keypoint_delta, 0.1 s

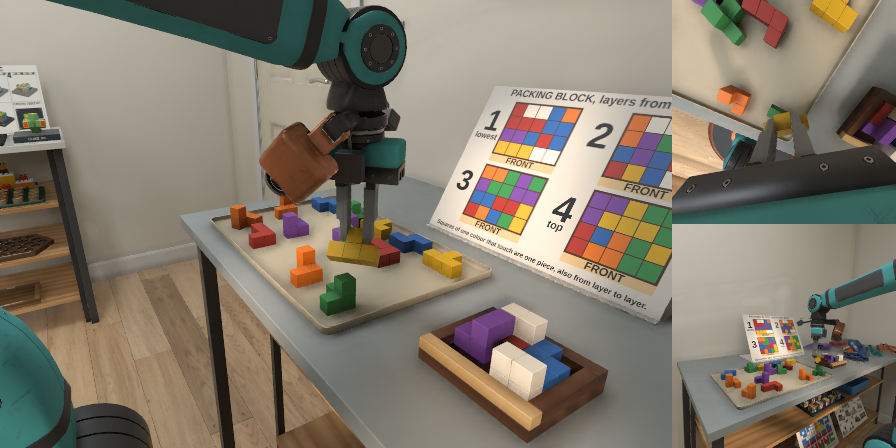R 27 216 548, 0 100 2, 95 0 -31, 21. Camera 321, 0 35 94, 100 0 0

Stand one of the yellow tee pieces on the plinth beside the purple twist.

R514498442545495536504494542
